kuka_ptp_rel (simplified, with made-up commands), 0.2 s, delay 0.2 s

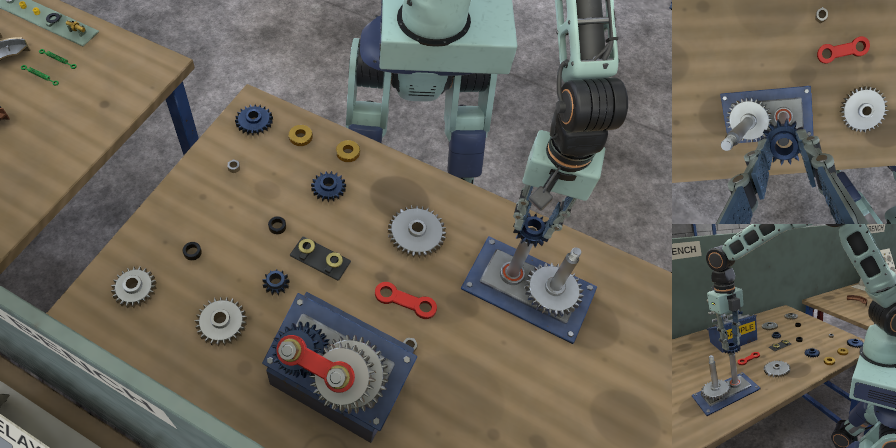R joints -35 29 -23 93 13 60 24, 520 156 208, 0 0 -100, -28 -96 0, 34. Torso joints 380. Base. Camera 1111 -132 1131, -52 -3 -85, -6 100 0

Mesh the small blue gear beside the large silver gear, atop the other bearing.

PTP_REL {A1 0.46, A2 1.62, A3 0.62, A4 1.00, A5 0.68, A6 -2.55, A7 -0.49}
GRIP(22.2)
